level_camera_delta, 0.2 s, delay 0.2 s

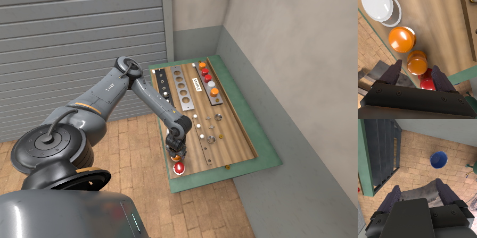R 357 564 -228, 0 100 0, 57 0 -82, 94. L -14 756 200, 0 100 0, 89 0 -45, 78. Base. Head 55 61. Camera 831, 0 87 48, 100 0 0

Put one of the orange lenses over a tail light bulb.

R500500500 L500533500500500500500
